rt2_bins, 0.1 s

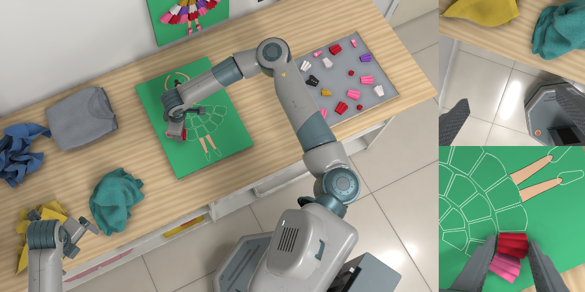R 628 -196 841, 0 0 -100, -45 89 0, 49. L 561 324 1104, 0 0 -100, 0 -100 0, 128. Base. Camera 118 228 2479, 21 -27 -94, -81 -59 -1

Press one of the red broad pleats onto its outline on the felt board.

0 128 128 129 128 128 128 157 128 128 128 128 128 128 0 128 128 128
